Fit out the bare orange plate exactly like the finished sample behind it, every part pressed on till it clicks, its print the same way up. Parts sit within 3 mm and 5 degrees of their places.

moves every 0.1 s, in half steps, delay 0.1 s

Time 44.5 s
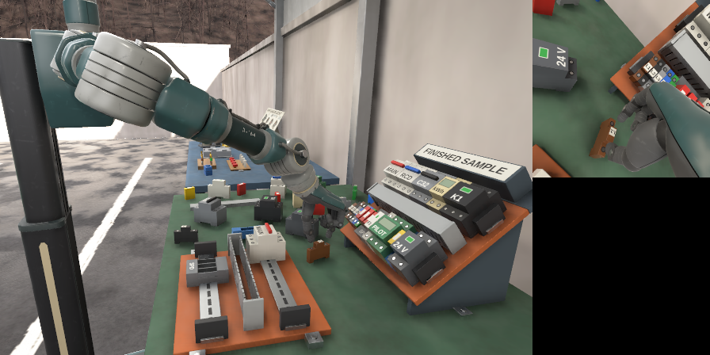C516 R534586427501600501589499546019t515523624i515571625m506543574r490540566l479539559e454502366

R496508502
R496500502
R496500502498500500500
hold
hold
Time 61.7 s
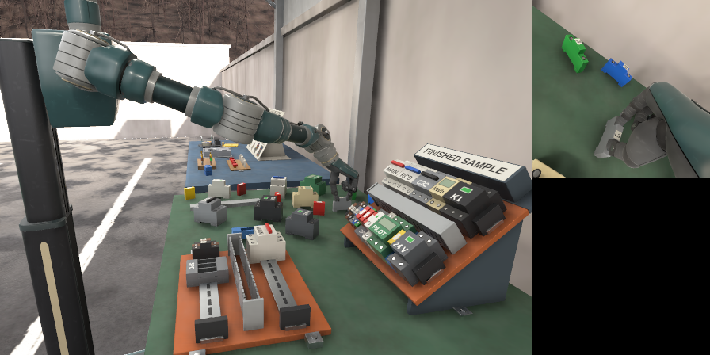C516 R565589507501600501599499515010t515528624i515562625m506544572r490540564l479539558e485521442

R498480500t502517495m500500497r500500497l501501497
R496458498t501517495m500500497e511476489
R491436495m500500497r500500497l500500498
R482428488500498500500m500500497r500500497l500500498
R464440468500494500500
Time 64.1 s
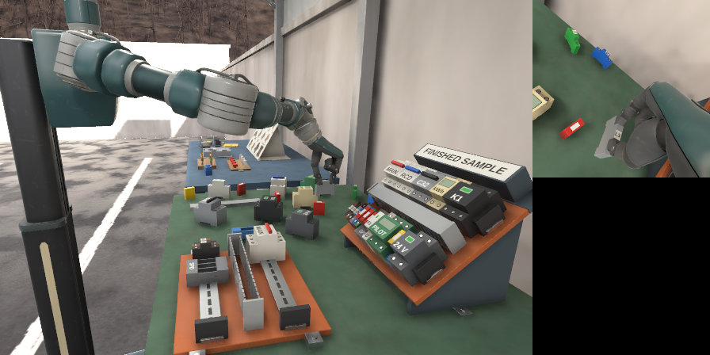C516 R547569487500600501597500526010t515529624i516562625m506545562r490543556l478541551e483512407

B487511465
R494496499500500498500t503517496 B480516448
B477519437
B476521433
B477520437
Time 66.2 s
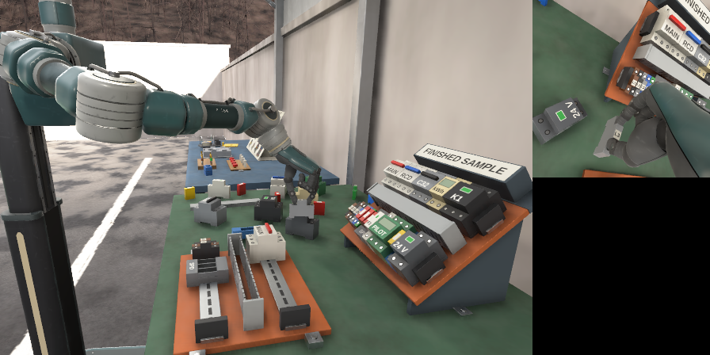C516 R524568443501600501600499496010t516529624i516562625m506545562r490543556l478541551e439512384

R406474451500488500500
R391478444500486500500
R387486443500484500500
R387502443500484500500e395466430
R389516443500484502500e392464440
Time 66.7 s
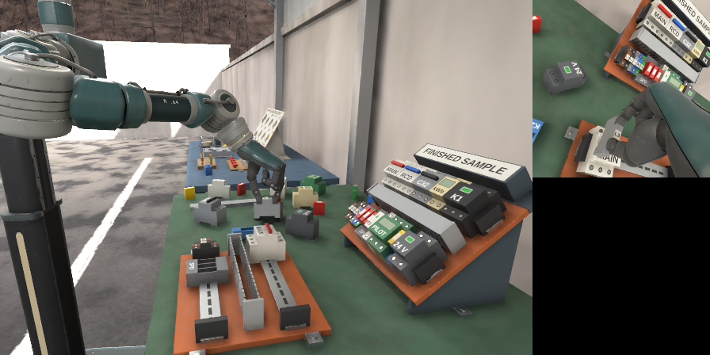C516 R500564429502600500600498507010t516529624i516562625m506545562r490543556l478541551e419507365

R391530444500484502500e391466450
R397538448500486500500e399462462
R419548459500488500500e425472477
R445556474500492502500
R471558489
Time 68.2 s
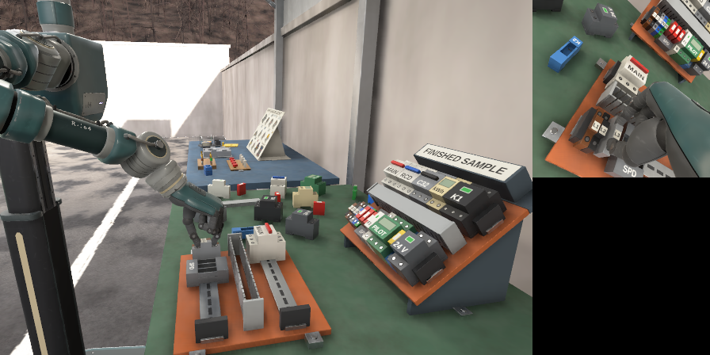C516 R470583415502600501598498521010t516529624i516562625m506545562r490543556l478541551e394500354

R494530499
R491536495498502502500
R491538495
R493534495
R496526496
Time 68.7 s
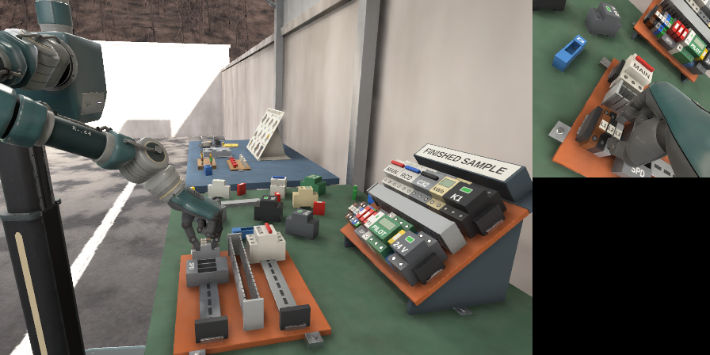C516 R470585416503600502598497521009t516530624i516564625m506545562r490543556l478541551e395501354

R498516498
R498506500498500502500
R498496502
R498494502500500498500
R498494502500500498500
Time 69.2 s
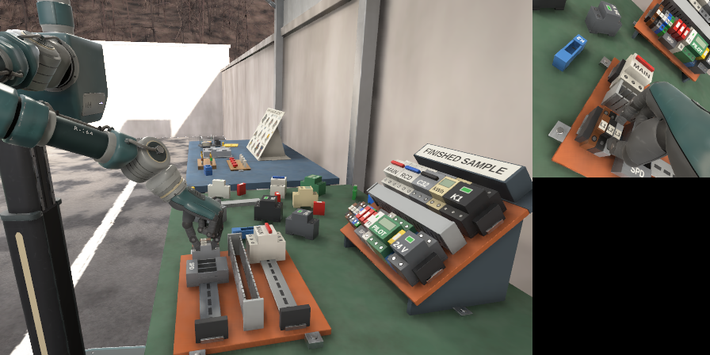C516 R470585416501600502598499521009t516530624i516563625m506545562r490543556l478541551e395501354

hold
hold
Rt501512496i502486496
R498494502t500504499i500495499
R498492502t500499500i500501500
R498488502t500499500i500501500
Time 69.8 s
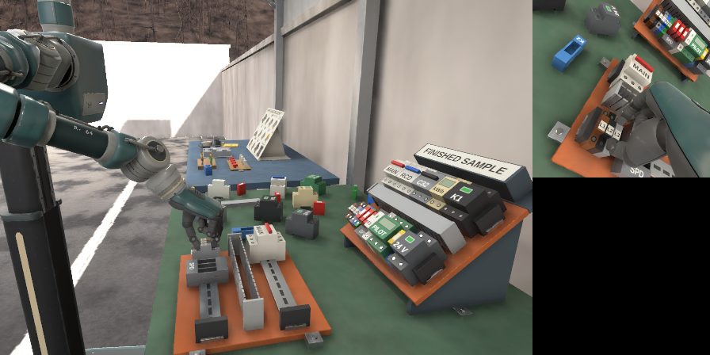C516 R470585416502600502598498521011t516528624i515564626m506545562r490543556l478541551e395501354

R498476502t500499500i500502500
R496464504500498500500t500498500i500503500
R497466523500490500500t500493500i500507500m500500502r500499502l501498502
R498474549500478500500t500489500i500511500m500498507r500498506l500498505
R500486583498464500500m500498508r500499504l500499504
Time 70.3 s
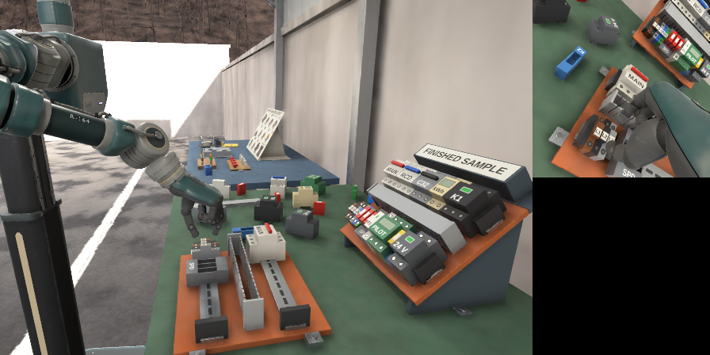C516 R470578419502600502597498526019t516523624i516570626m506545564r490542557l479540552e393499354

R499492609498452500500t499495500m500499507r500499503l500499503
R495496625500444500500m500501505r500500502l500500502
R495496629500440498500e581528537
R495496629500440498500m500500502r500500502l501500502e590524548
R497494629500440500500m500500501r500500502l501499502e593522556
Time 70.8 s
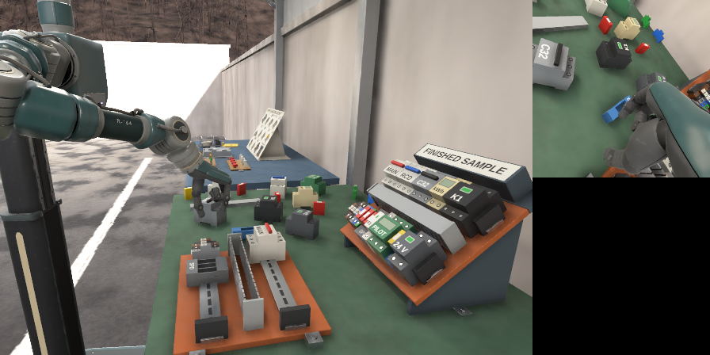C516 R469576448502600501575498567029t515516624i515577626m506544573r490541562l478539557e409506360

R495496629500440500500r500500502l500500502e594518565
R495496629500440500500r500500502l500500502
R495498629500440500500
R495498629500442498500r500499501
R495498627500442498500r500499501
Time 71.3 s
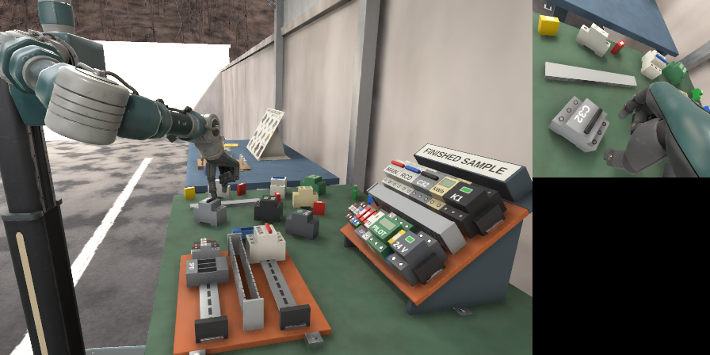C516 R469576482501600501529499596029t515516624i515577626m506544574r490541565l479539560e435511379

R495500625500442498500
R495504615500446500500e560510614
R496510601500452500500
R497510579500464500500
R494508555502474500500
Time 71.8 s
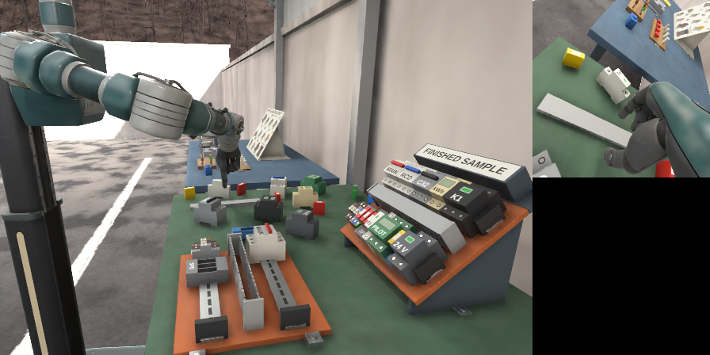C516 R468577511501600500482500598029t515516624i515577626m506544574r490540566l479539560e452514408

R495504529502486498500
hold
hold
hold
hold
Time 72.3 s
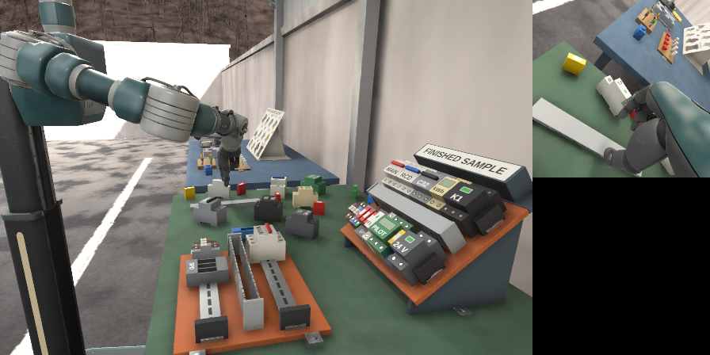C516 R468578516501600501473499596029t515516624i515577626m506544574r490540566l479539560e454516416

R498500502
hold
R498502500
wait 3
R498522502498500500500
R500548502
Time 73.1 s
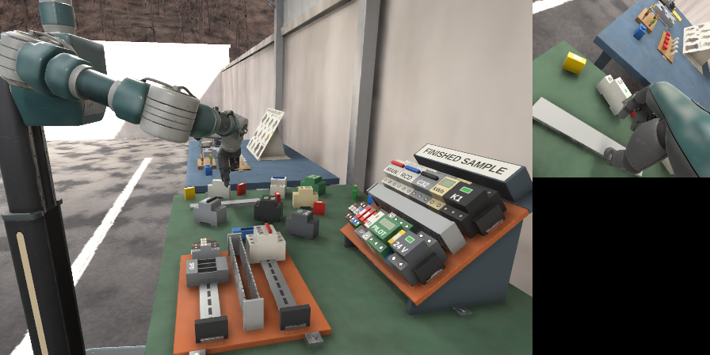C516 R468579516501600501474499596029t515516624i515577626m506544574r490540566l479539560e454517416

R500566500e491530513
R500568500e489532511
R498562500e491528511
R496550500e491528511
R498526500
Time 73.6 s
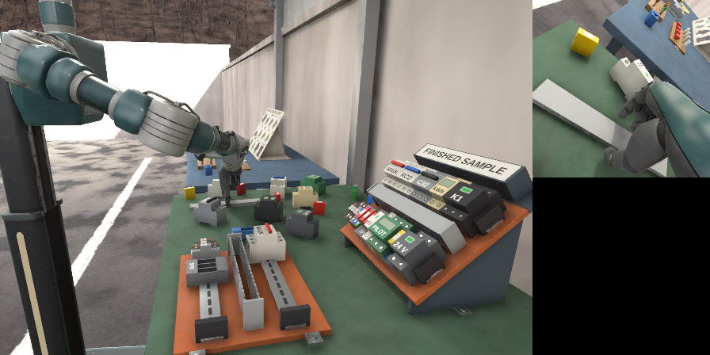C516 R468595516501600500474500596029t515516624i515577626m506544574r490540566l479539560e452524419

R498508502
R498500502
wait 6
R498500502t500506500i499494500
R498502502t500511500i499489500
Rt500503500i500498500
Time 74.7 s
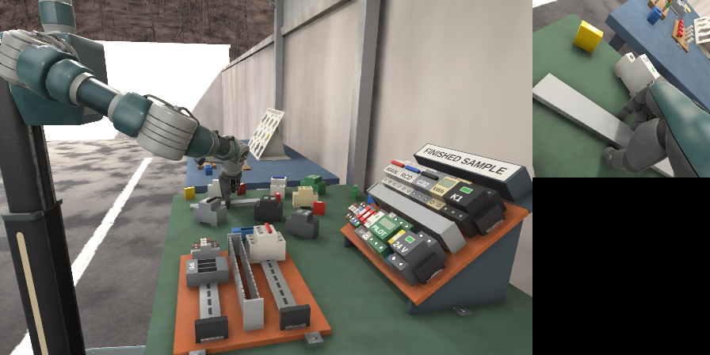C516 R468597516501600500474500596027t515517624i515575626m506544574r490540566l479539560e451526419

R496502502t501508498i501492498m500500499r500500499l500501499
Rt501514497i502486497m500500497r500500497l501500497
Rt501518496i502482496l501500497
Rm500500497r500500497l501500497
Rt501517496i502483495m500500497r500500497l501500497
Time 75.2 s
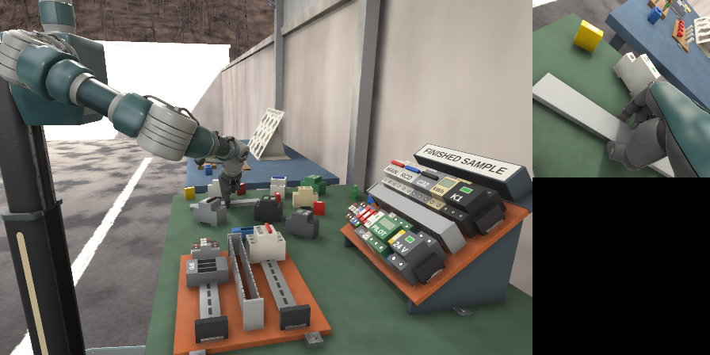C516 R468597516501600501474500596016t515525624i515568625m506544571r490540564l479539557e451526420

Rm500500497r500500497
Rm500500497r500500497l500500498
Rm500500497r500500497l500500498
hold
Rm500500497r499501498l500501498
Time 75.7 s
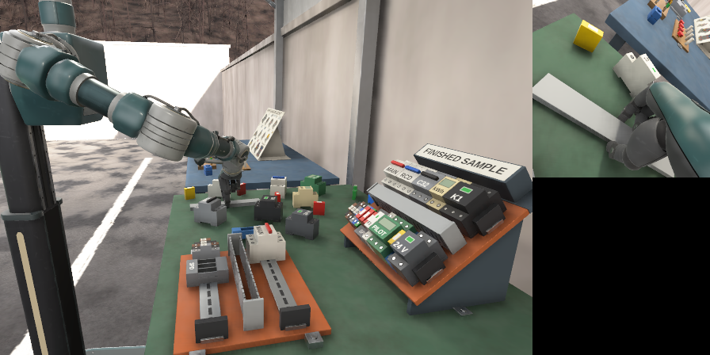C516 R468597516501600501474500596015t515525624i515568625m506544567r491540559l479539554e451526420

hold
hold
R498478502m500501498r500501499l500501499
R498452502
R500422500500502500500
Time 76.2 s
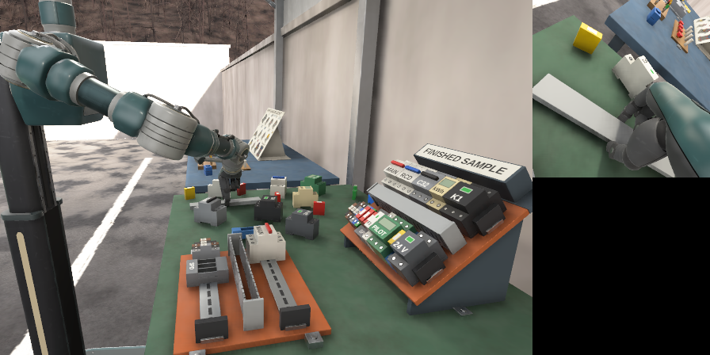C516 R468594516501600501474500596016t515525624i515568625m506544563r490541557l479541551e451526419

R501408492500504500500r500502499l500501500e513450476
R506418467500514500500
R511442436498526500500
R515466406500538502500
R519480385500544502500
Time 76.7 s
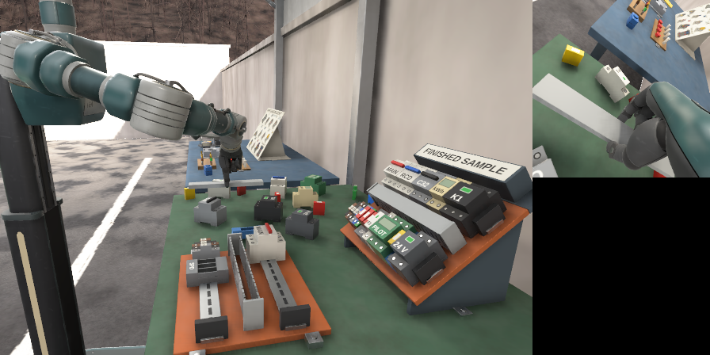C516 R470576507501600500487500599016t515525624i515568625m506545562r490543556l478542551e452514409

R521488373500548500500e445472388
R521490373500550500500
R522490375500550500500
R522492375498550500500
R522492375498550500500
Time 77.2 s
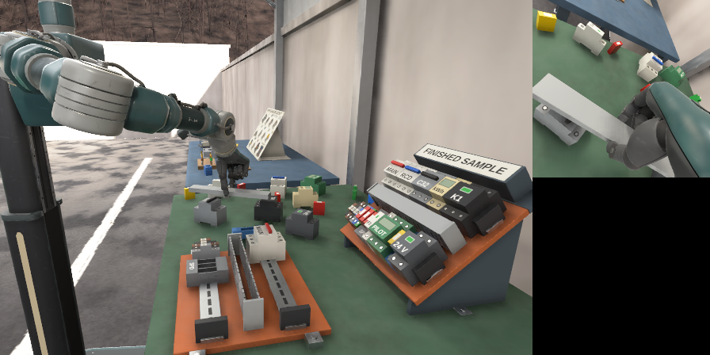C516 R477573473501600501531499595016t515525624i515568625m506545562r490543556l478542551e436508380

R522492375498550500500
R523494372498550500500e423474441
R521498373500550500500e426472450
R522500377500548498500
R522504377498548498500
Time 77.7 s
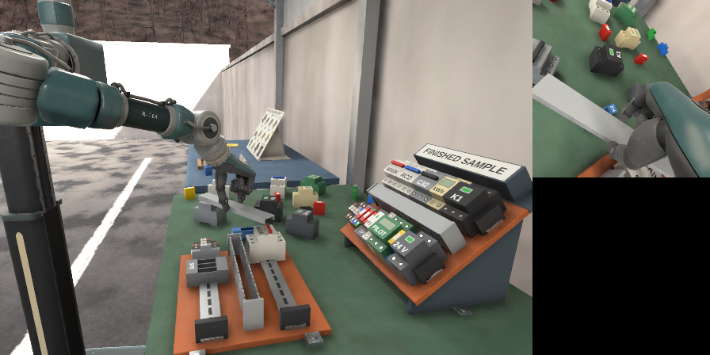C516 R483572439501600501570499572016t515525624i515568625m506545562r490543556l478542551e416502363

R522510377498548500500
R522516377500550500500
R520520379500548500500
R519520387498544500500
R514516414498534498500
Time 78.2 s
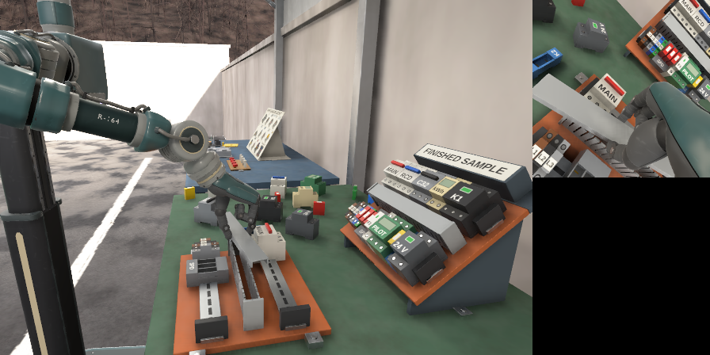C516 R489576406501600501594499535016t515525624i515568625m506545562r490543556l478542551e401499356

R510510445498522498500
R503504473498512500500
R499500492
hold
hold
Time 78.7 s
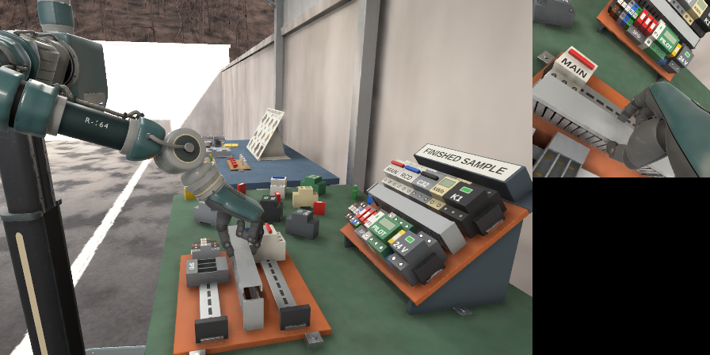C516 R491578395501600500598499521016t515525624i515568625m506545562r490543556l478542551e398499355

hold
hold
R498498504
hold
hold
R496498504
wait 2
R498504502502500500500
R496510502
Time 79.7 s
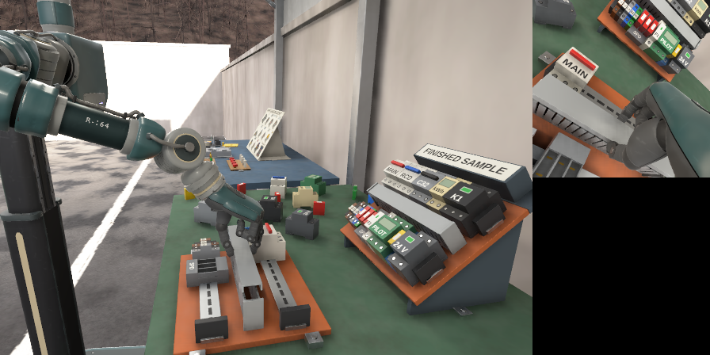C516 R491578396501600500598499521016t515525624i515568625m506545562r490543556l478542551e398499355

R496510502
hold
hold
hold
R498500504
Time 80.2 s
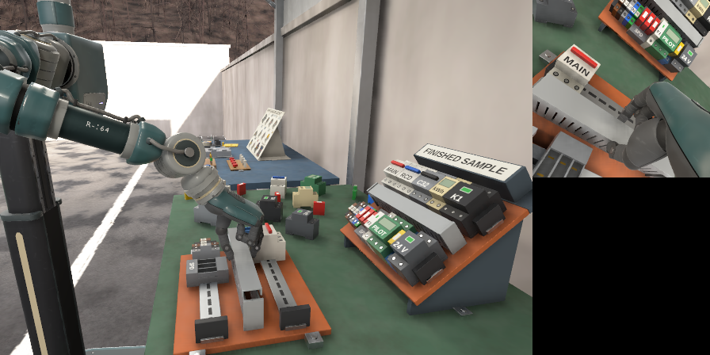C516 R491580396501600501598499521016t515525624i515568625m506545562r490543556l478542551e399500355

R498504504500498498500
R498508502
R498510502
hold
hold
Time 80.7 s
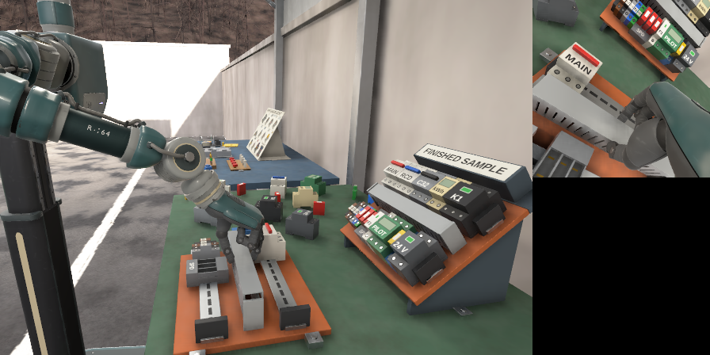C516 R492582396501600501598498522016t515525624i515568625m506545562r490543556l478542551e399500355

hold
R496504502
R496510502498502500500
R498514502
R498510502
R498506502
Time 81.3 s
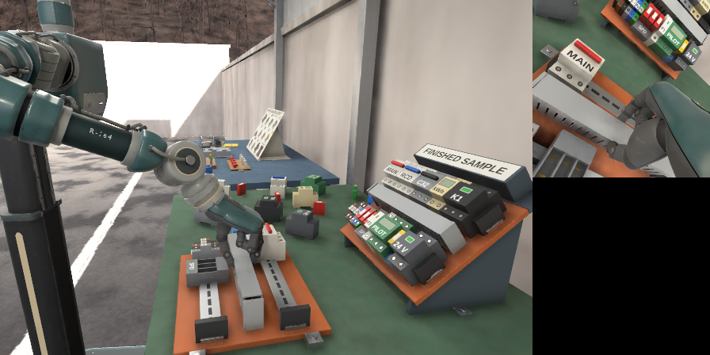C516 R491584396501600500598499521016t514525624i515568625m506545562r490543556l478542551e400501356

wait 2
R496500502t500509498i501492498
Rt500501500i500500501
R498498502t500499500i500501500
R498496502t500498500i500501500
R498490500t500498500i500501499
R496484498t500498500i500502500
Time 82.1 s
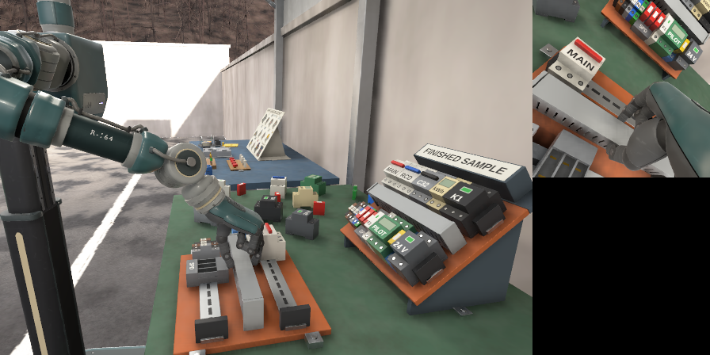C516 R491584396501600500598499521019t514523624i514570626m506545562r490543556l478542551e400501356

R496480496
R496480498m500500502r500499501l500499501
R498486500t501499500m500499506r500497503l500500503
Rt501500500m500498507r500498506l500499504
R498498502m500499507r500499504
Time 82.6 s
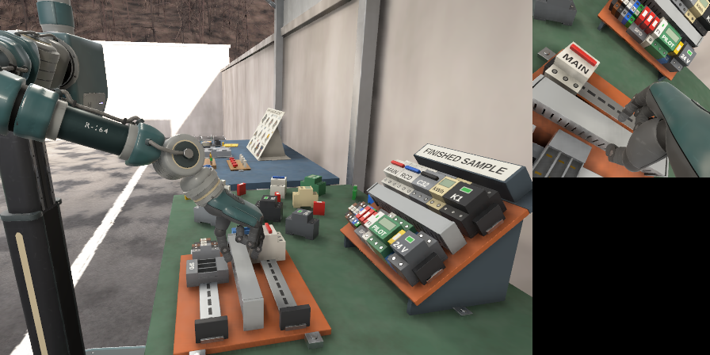C516 R491580395501600500598499521022t514521624i514572626m506544565r490541557l478541552e399500355

Rm500500502r500500503l501498505
Rt500503500i500496500m500501505r500500505l501498505
R496500502t500509500i501490500
Rt500512500i501488500
R498502502t500503499i500496499m500500501
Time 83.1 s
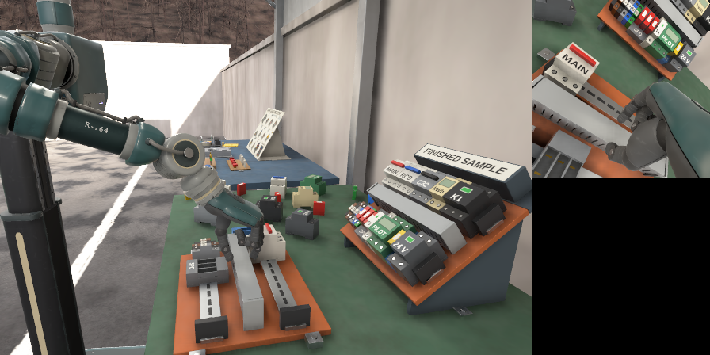C516 R491580395501600500598499521016t515525624i515568626m507543573r490540565l479539560e399500355

R498502502t501508498i501491497m500500498r500500499l500501498
R498502502t500502500i500498500m499500500r500500501l500501500
R496504502500500502500t500501501r500500501
R494510503i500503501m500500501l500500501
R492516501500500502500t500505498i501494498m500500499r500500499l500500499
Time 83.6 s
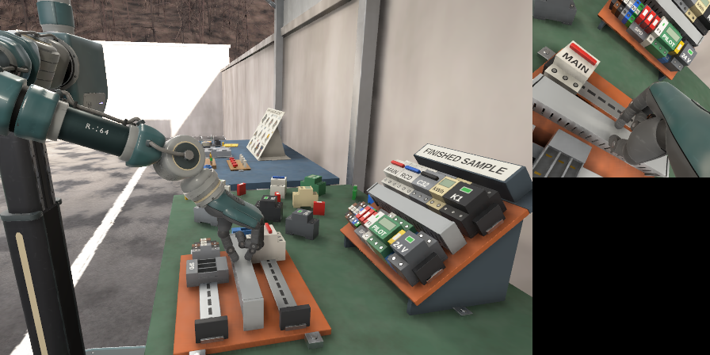C516 R491581395501600500598499521003t515533624i516559625m506544574r490540566l479540559e399500355

R490524501t501513496i502488496m500500497r500500497l500500497
R488530499498500504500t502516495i503484495l501500497
R488530499m500500497r500500497
R498524500t502505499i500499500m500500497r500500497l501501498
R502512502500500502500t501500500i499503501m500500497r500500497l500500498
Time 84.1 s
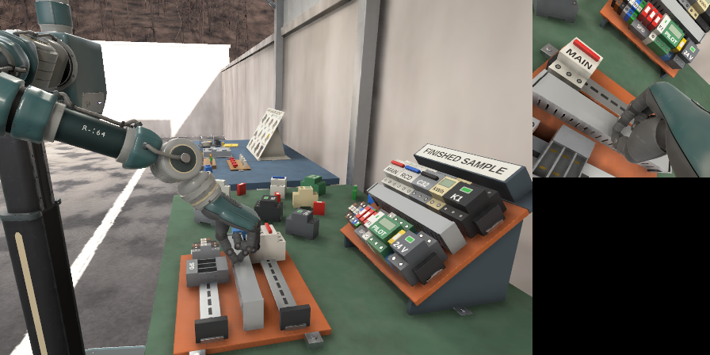C516 R490582395501600500598499521000t514539622i518550622m506544571r490540563l479540557e399500355

R506500503500500500500m500500497r500501498l500500498
R506498503
Rr499501499l500501499
Rm500500499r499501498
hold
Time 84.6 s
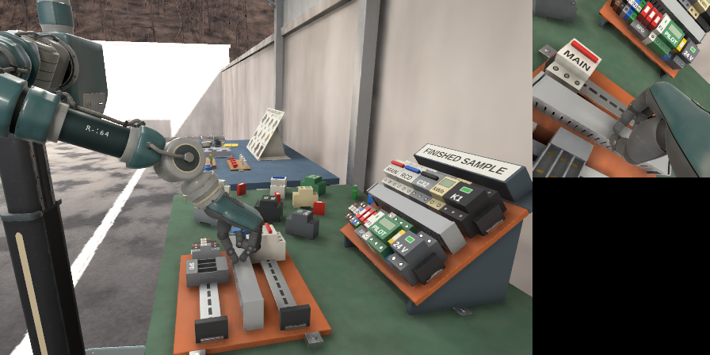C516 R491582395500600500598500521000t515536623i517551623m506544567r490541560l479541554e399500355

R498496504m500500499l500500499
R499480508500496498500t501497501i499508502m500500501r500500501l501499501
R500462514500490498500t500485502i498520503m500500502r500500503l500500502
R498458536500472500500t500477502i498526502m500498505r500499504l500499505e504486500
R496470565500452500500t500481500i499521500
R499484595500430500500m500499504r500500502l501499503
